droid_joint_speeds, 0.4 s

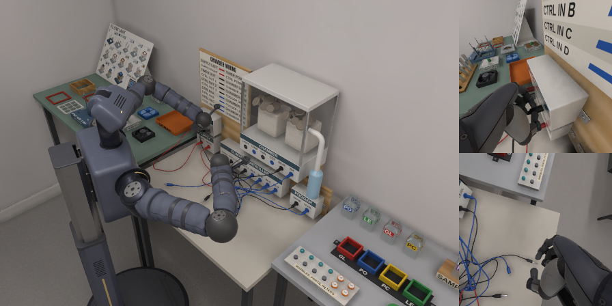R joints 112 63 -106 132 -88 83 -16, 412 -201 1031, 18 60 -78, 0 -79 -61, 9, tips 18 30 106, 18 64 108, 7 43 74, -10 40 66, -22 39 60. L joints 103 41 -125 96 -117 92 -8, 589 354 952, 44 12 -89, 27 -96 0, 0, tips 16 -38 106, 18 -60 109, 6 -45 63, -10 -43 56, -22 -42 51. Torso joints 703. Base. Camera -143 -1208 2133, 39 69 -61, 88 -48 1

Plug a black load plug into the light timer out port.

[0.01, 0.02, 0.00, 0.02, 0.00, 0.00, 0.00, 0.90, 0.000, 0.000, 0.000, 0.000, 0.000, 0.000, 0.000, 0.000, 0.000, 0.000, 0.000, 0.000, 0.000, 0.000, 0.000, 0.02, 0.04, 0.00, 0.13, -0.01, 0.05, 0.08, 1.00, -0.015, 0.066, 0.051, -0.019, -0.074, 0.056, 0.000, 0.000, 0.000, 0.000, 0.000, 0.000, 0.000, 0.000, 0.000, 0.000, 0.000, 0.000, 0.000]
